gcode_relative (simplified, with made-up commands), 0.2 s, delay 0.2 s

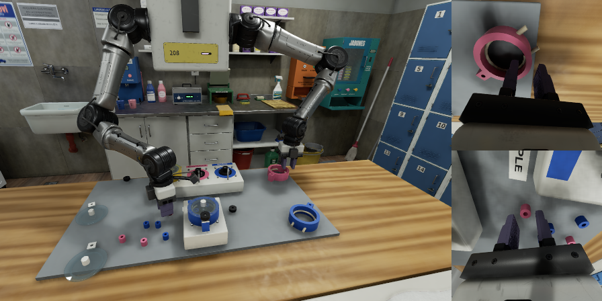R 432 -121 42, 0 0 -100, 94 34 0, 31. L 260 390 67, 0 0 -100, 16 99 0, 29. Base. Camera 1000 -37 504, -89 18 -42, 19 98 2

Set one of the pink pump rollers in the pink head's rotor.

T1 G91 G1 X-0.3 Y0.2 Z-0.9
